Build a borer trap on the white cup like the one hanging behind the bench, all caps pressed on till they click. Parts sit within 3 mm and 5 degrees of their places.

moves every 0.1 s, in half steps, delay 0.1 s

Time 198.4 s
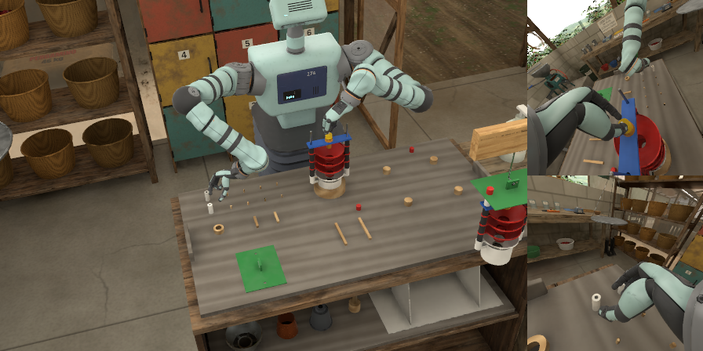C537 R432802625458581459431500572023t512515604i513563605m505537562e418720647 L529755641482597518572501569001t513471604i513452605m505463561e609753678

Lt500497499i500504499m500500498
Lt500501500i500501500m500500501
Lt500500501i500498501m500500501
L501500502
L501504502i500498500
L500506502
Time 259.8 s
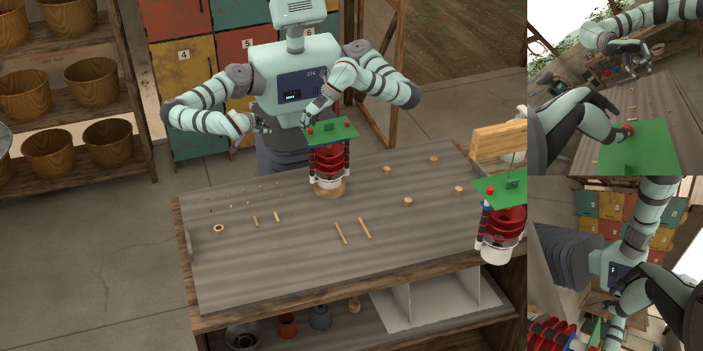C537 R480749640573563527472492596007t512525604i513553606m505536562e404735653 L512745636480597515573505569016t513481605i513440606m505463562e596744670

L489498493
hold
hold
hold
hold
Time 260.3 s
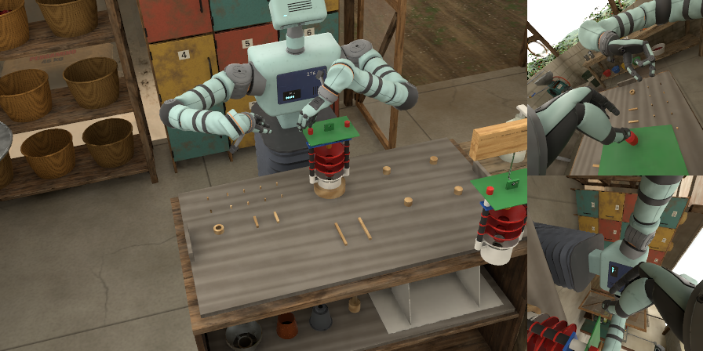C537 R480749640573563527472492596007t512525604i513553606m505536562e404735653 L510746634480597515573505569016t513481605i513440606m505463562e593744669

L502502500
L502504500
L501506502
L501506504
L501510502
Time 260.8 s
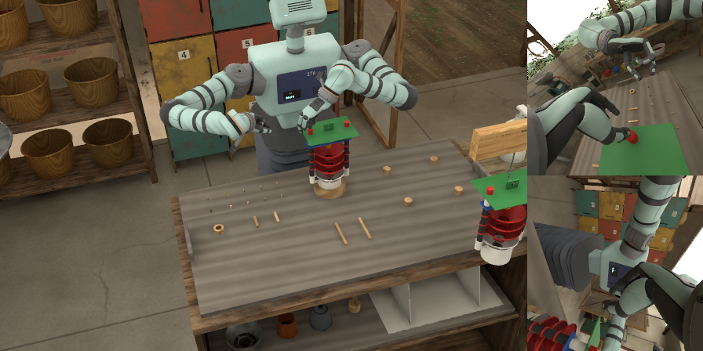C537 R480749640573563527472492596007t512525604i513553606m505536562e404735653 L510746634480597515573505569015t513480604i513440606m505463562e594744669

L501512502
Lt498504501
hold
L502508500t496507502
Lt496508502
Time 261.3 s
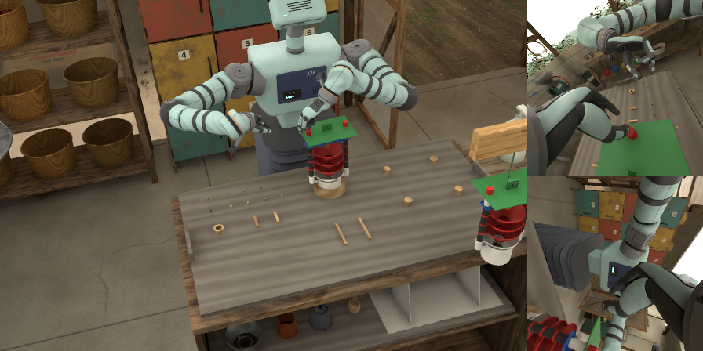C537 R480749641573563527472492596007t512525604i513553606m505536562e404735653 L510747634480597515573505569012t515476604i513440606m505463562e594745669

Lt495509502
L501506502t495510501
L501500502t494511501
L501494502
L504488501t496508500
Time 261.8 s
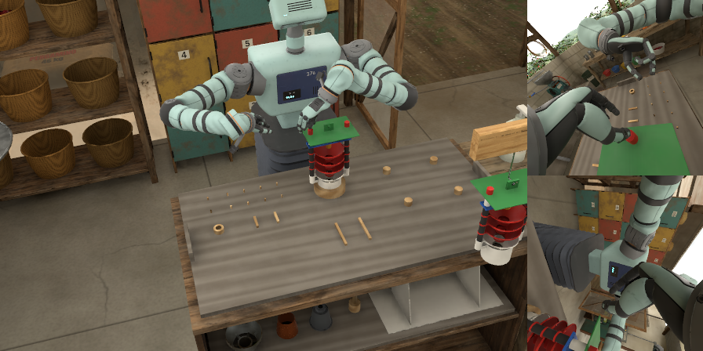C537 R480749640573563527472492596007t512525604i513553606m505536562e404735653 L510746634480597515573504569017t512482605i513440606m505463562e593744669

L508478502t498505500
L519468505500496500500t502497500
L538466505500492500500t503494500
L568478509498486500500
L590494512500482500500e568508535
